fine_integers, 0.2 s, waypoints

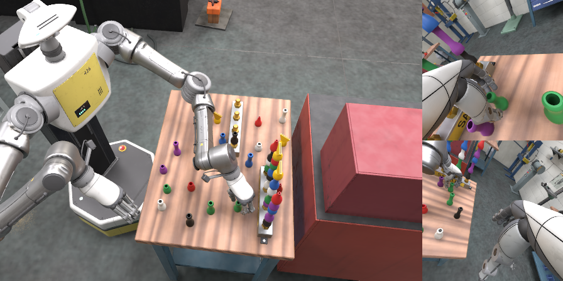R 511 -300 263, 0 0 -100, 100 0 0, 104, tips 9 -10 133, 25 112 135, 7 113 135, -11 113 131. L 805 -39 43, 0 0 -100, -95 31 0, 42, tips 14 -22 134, 26 -80 135, 7 -79 135, -11 -43 71. Base. Camera 943 -506 1196, -26 48 -83, 88 48 0
51074,-29989,26307,-22195,-22200,12,10370,876,-996,13308,2488,11224,13492,651,11267,13535,-1137,11307,13135,80463,-3874,4251,-18457,25371,-21,4151,1382,-2186,13447,2558,-7982,13543,731,-7932,13489,-1086,-4343,7148,0,0,0

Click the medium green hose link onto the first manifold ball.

51061,-30014,26308,-22203,-22210,10,10370,877,-993,13308,2491,11221,13493,655,11266,13535,-1140,11305,13136,80420,-3841,2021,-18500,25420,75,3390,1482,-2786,13447,2558,-7482,13543,631,-7532,13589,-1086,-4312,7073,-46,33,3
